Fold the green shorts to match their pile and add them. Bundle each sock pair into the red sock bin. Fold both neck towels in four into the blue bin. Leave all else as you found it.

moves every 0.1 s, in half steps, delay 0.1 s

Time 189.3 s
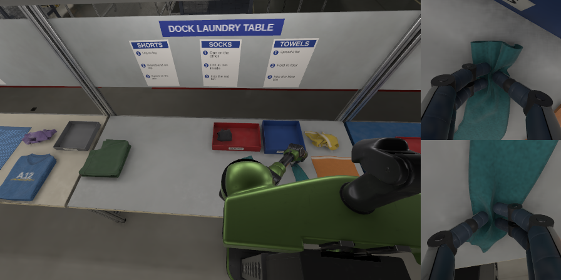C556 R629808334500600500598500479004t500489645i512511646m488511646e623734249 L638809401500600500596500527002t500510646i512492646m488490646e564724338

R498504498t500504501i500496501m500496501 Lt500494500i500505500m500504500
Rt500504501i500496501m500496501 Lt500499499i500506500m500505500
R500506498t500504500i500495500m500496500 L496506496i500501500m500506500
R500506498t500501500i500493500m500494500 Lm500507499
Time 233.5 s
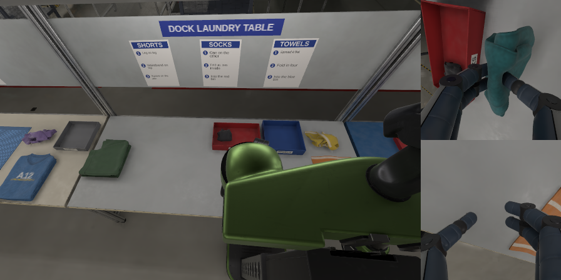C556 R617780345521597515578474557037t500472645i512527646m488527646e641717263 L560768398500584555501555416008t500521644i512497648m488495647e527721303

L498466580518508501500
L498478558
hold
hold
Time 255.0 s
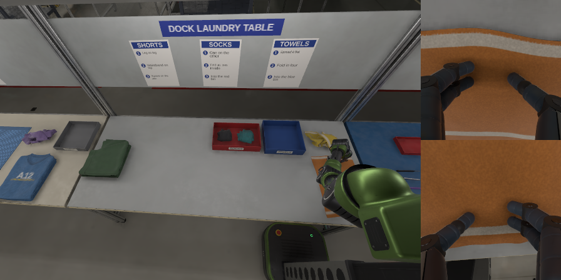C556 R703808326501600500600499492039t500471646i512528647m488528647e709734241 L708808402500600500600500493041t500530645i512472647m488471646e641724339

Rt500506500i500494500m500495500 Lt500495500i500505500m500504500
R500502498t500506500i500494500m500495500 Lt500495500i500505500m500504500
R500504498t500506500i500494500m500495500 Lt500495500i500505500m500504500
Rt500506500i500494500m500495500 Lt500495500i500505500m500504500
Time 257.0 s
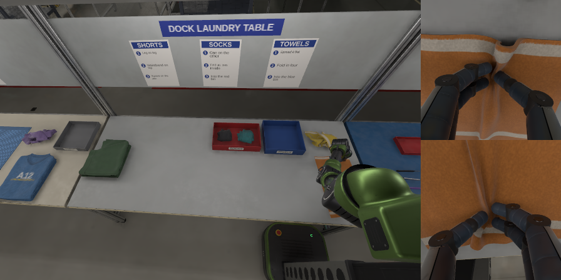C556 R703808326500600500600500492003t500488646i512509646m488507647e709734241 L708808403500600500600500493004t500513646i512493648m488491647e641724339

Rm500480490 Lt500488495i500509495m500508496
Rt500525486 Lt500478490i500516492m500515493
Lt500473485i500521489m500519490
hold
R498504498
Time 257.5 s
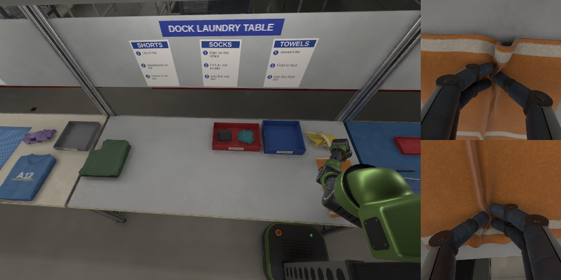C556 R703808326500600500600500492000t500489645i512506646m488507646e709734241 L708808402500600500600500493000t500511645i512495647m488494645e640724339

hold
hold
L498504498
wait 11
R500482496500498496500 L500482498500500496500
R502458496499498492500 L500456498499500492500
R504436494499498488500 L502434498499500488500
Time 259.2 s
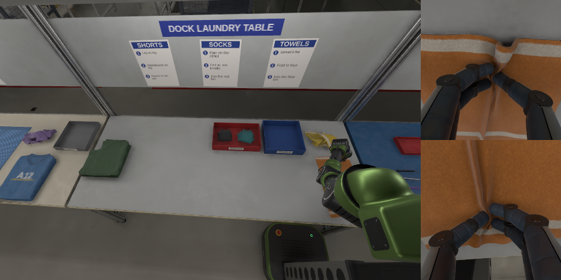C556 R703807326501600500600499492000t500489645i512506646m488507646e709734241 L708808402501600500600499493000t500511645i512495647m488494645e640724339

R506426494499500486500 L504424496499500486500
R510424493499500484500 L508422495499500486500
R512426495499500484500 L510424497499500484500
R516426495499500482500 L514426499499500482500
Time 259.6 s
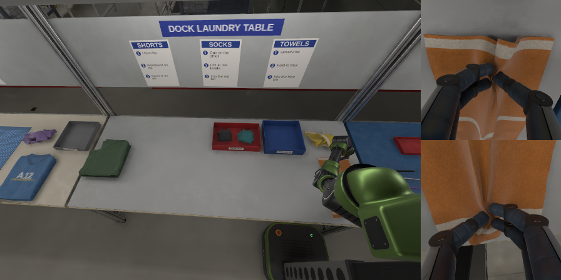C556 R704795325509600500599491493000t500489645i512506646m488507647e713733238 L709795402509600500599491493000t500511645i512495647m488494645e636729335

R518428497499500480500 L518426501499500480500
R524430494498500478500 L524428500498500478500
R530434494498500476500 L530432498498500476500
R540442493498500472500 L540442497498500472500
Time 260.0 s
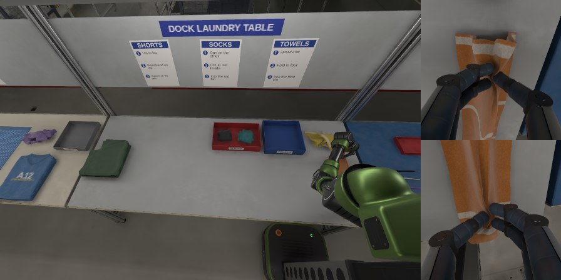C556 R708784325520598499598480493000t500489645i512506646m488507647e716733238 L713784402520598499598480493000t500511645i512496646m488494645e634730334

R550452494498500470500 L550452496498498470500
R560464494496500468500 L560462496498498468500
R562472494496500470500 L562472496498500470500m500517492
R546482495498500478500 L546482497498500478500i500519490
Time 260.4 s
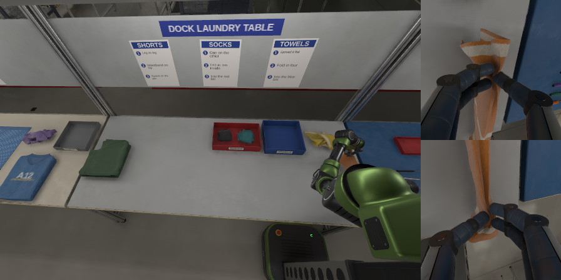C556 R717776324535594498593465494000t500490645i512507646m488507647e716734240 L721776402535594497593465494000t500511645i512496646m488495645e635729334

hold
R508496497500500494500
hold
hold
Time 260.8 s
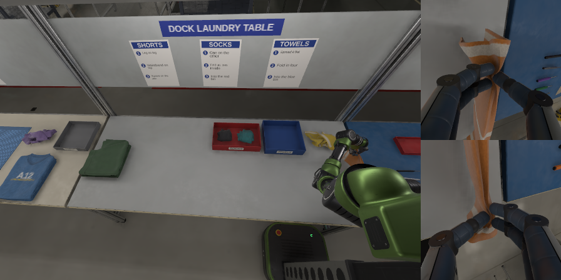C556 R722774324542591497591458494000t500490645i512507646m488507647e716734240 L726774401542591497591458494000t500511645i512496646m488495645e636729335

hold
hold
hold
hold
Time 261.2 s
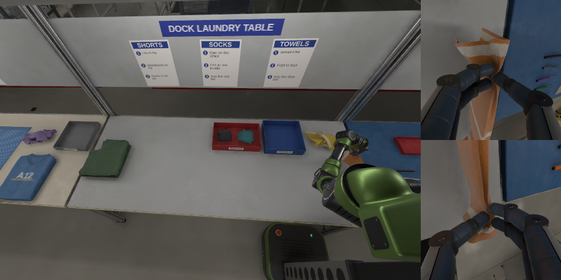C556 R722774324542591497590458494000t500490645i512507646m488507647e716734240 L726774401542591497591458494000t500511645i512496646m488495645e636729335

hold
R478504498500500498500 L480502499500500496500
R458506499500500494500 L460504501500500494500
R442510500499500492500 L444508502499500490500
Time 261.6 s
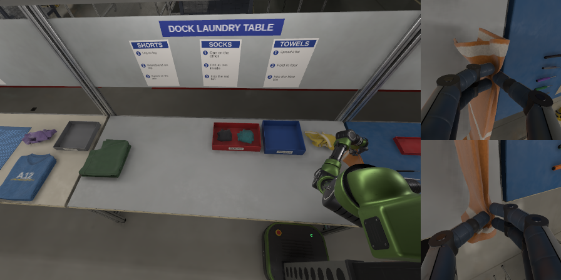C556 R720775324542590497590457494000t500490645i512507646m488507647e719734241 L725775401542590497590457494000t500511645i512496646m488495645e634730334

R436512503499500490500 L438512502499500490500
R434516503499502490500 L438516502499500488500
R434518501499500490500 L438518503499500488500
R436522501501500490500 L438520503499500488500
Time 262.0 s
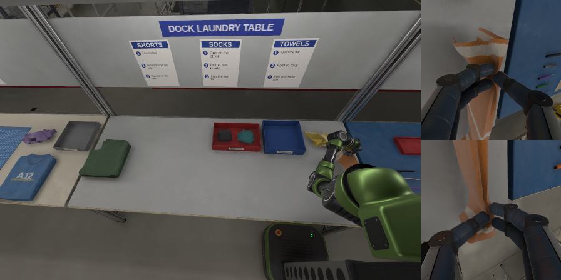C556 R712776325547588496588453494000t500490645i512507646m488507647e727736245 L717776402547588496588453494000t500511645i512496646m488495645e630732332

R438524501501500488500 L438522503499500488500
R440528500499500488500 L440526502499500488500
R442530500499500488500 L442532502499500488500
R444532502499500490500 L444534502499500488500
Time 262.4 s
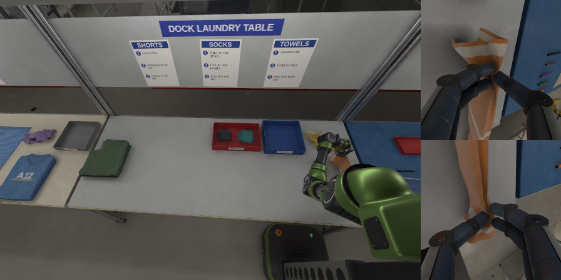C556 R702780325553585496585447494000t500490645i512507646m488507647e733738255 L708780403552585496585447494000t500511645i512496646m488495645e624735329

R446534502499500490500 L444536502499500488500
R446536502499500490500 L444536502499498488500
R448538500499500490500 L446538502499498488500
R448540500499500490500 L448540504499500488500
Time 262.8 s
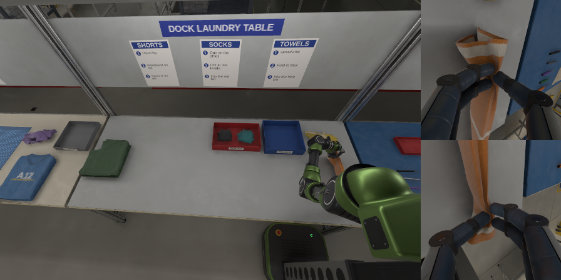C556 R693786326559581496580441494000t500490644i512507646m488507647e732742266 L698786403559581496581441494000t500511645i512496646m488495645e619737328

R450540500499500490500 L450542502499500488500
R450542502499500490500 L450542502499500488500
R450542502499500490500 L450542502499500490500
R450540502499500490500 L450540502501500490500
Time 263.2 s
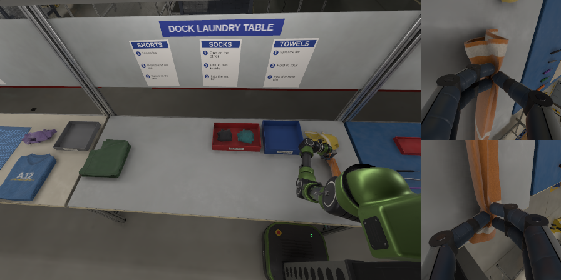C556 R685793327564577496577436495000t500490644i512507646m488508647e727743273 L690793404564577495577436495000t500511645i512496646m488495645e616737329

R450540500499500492500 L450538502501500490500
R450538500499500492500 L450538502499500492500
R448538500500500494500 L448536502499500492500
R448536502500500494500 L448536504499500492500
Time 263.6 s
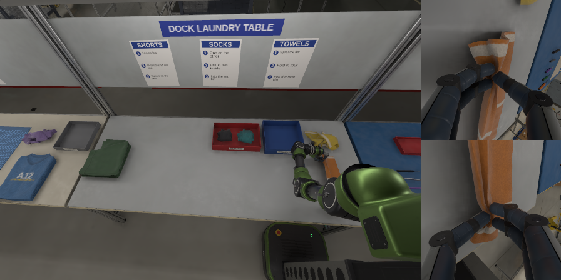C556 R678799327568573495573432495000t500490644i512507646m488508647e722744278 L683799404568574495573432495000t500511645i512496646m488496645e614736330

R450534502500500494500 L450534504
R464524501 L464522501500500496500
hold
L494502498
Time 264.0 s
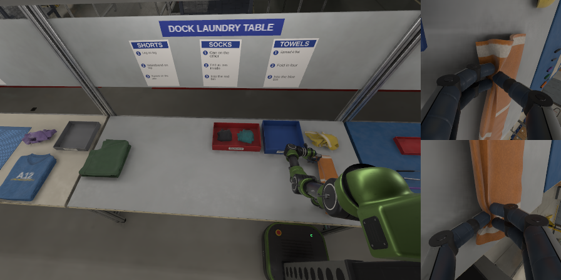C556 R669805328571571495570429495000t500491644i512507646m488508647e715745284 L674805405571571495571429495000t500511645i512497646m488496645e611734335

hold
hold
hold
hold
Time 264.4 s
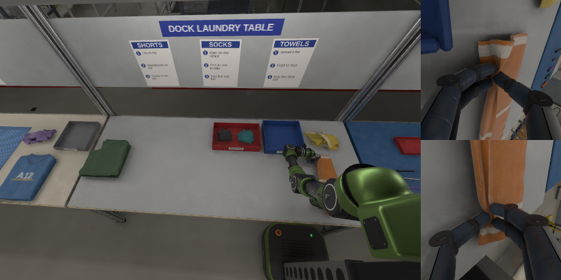C556 R669805328570571495571429495000t500491644i512507646m488508647e715745284 L674805405570571495571429495000t500511645i512497646m488496645e611734335

Rt500518490i500486492m500484491 Lt500480489i500513493m500511494
Rt500504497i500499498m500498497 Lt500494496i500499498m500498499
Rt500490501i500511500m500511499 Lt500508499i500485500m500486501
Rt500486502i500514501m500513500 Lt500512501i500482501m500483502
Rt500485502i500514500m500514500 Lt500514502i500483501m500484502
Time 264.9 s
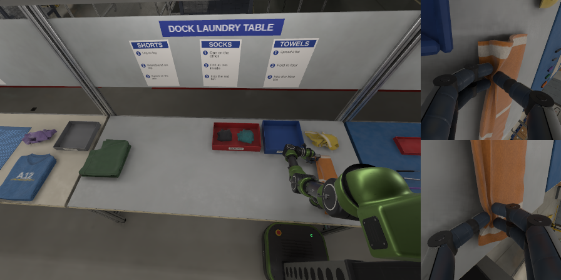C556 R669805328570571495571429495004t500489644i512511646m488511646e715745284 L674805405570571495571429495003t500512644i512492645m488491645e611734335

Rt500493501i500507500m500507500 Lt500507501i500492501m500492501
Rt500498500i500502500 Lt500502500m500498500
Rt500501500
Li500501500
